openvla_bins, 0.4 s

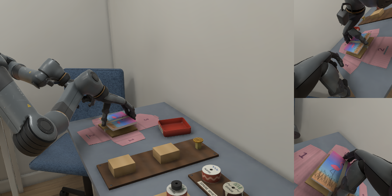R -122 89 1235, 9 94 34, 85 -25 46, 96, tips 16 -16 121, 29 106 123, 6 105 125, -18 105 121. L -280 41 1325, 14 93 34, -98 18 -7, 24, tips 17 -18 108, 26 -74 109, 6 -44 75, -13 -40 67. Base. Camera 511, -6 -94 -33

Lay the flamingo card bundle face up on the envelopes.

127 139 132 128 128 128 238 129 128 128 128 129 128 128 128 128 128 127 128 128 128 128 128 128 128 65 128 128 128 128 128 128 128 128 128 128 128 128 128 128 128
